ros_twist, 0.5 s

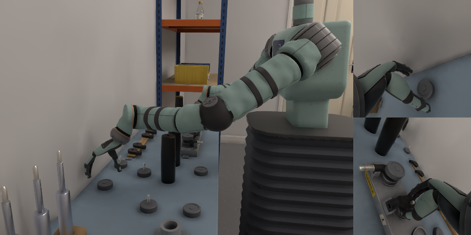R 413 -196 61, 0 0 -100, 92 40 0, 33, tips 12 14 104, 18 60 105, 4 61 105. L 638 245 57, 0 -1 -100, -86 -50 0, 81, tips 13 8 104, 18 -86 105, 4 -87 105. Base. Camera 287 1020 451, 15 -96 -25, -99 -15 1

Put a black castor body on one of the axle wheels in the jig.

right_twist: {linear: {x: 0.000, y: 0.000, z: -0.002}, angular: {x: 0.00, y: 0.00, z: 0.00}}
right_gripper: {position: 0.019}
right_thumb: {thumb_x: -0.004, thumb_y: -0.045, thumb_z: 0.012}
right_index: {index_x: 0.002, index_y: 0.028, index_z: 0.010}
right_middle: {middle_x: -0.001, middle_y: 0.016, middle_z: 0.006}
left_twist: {linear: {x: 0.000, y: -0.002, z: -0.019}, angular: {x: 0.00, y: 0.00, z: 0.00}}
left_gripper: {position: 0.059}
left_thumb: {thumb_x: 0.000, thumb_y: -0.028, thumb_z: 0.002}
left_index: {index_x: 0.000, index_y: 0.026, index_z: 0.002}
left_middle: {middle_x: 0.000, middle_y: 0.024, middle_z: 0.002}
cmd_vel: {linear: {x: 0.000, y: 0.000}, angular: {z: 0.000}}
